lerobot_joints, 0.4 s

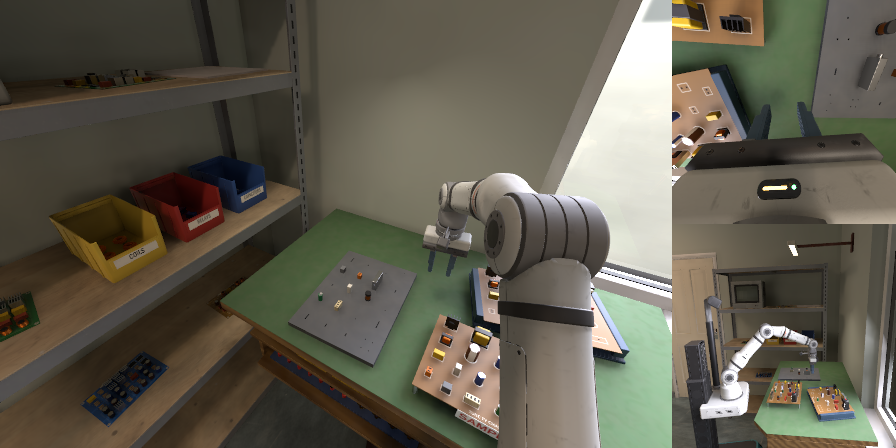R joints -8 38 78 -1 64 15, 680 83 119, 0 -1 -100, 11 99 -1, 37. Torso joints 407. Base. Camera 9 176 659, 81 25 -54, 30 -96 0
{"j1.pos": -7.8, "j2.pos": 37.8, "j3.pos": 77.9, "j4.pos": -0.5, "j5.pos": 64.2, "j6.pos": 14.5, "grip.pos": 34, "t1.pos": 406.5, "forward.pos": 0.0, "left.pos": 0.0, "turn_left.pos": 0.0}

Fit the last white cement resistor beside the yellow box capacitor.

{"j1.pos": -18.4, "j2.pos": 38.5, "j3.pos": 79.0, "j4.pos": -0.2, "j5.pos": 62.5, "j6.pos": 28.2, "grip.pos": 34, "t1.pos": 406.5, "forward.pos": -0.1, "left.pos": 0.0, "turn_left.pos": 0.0}
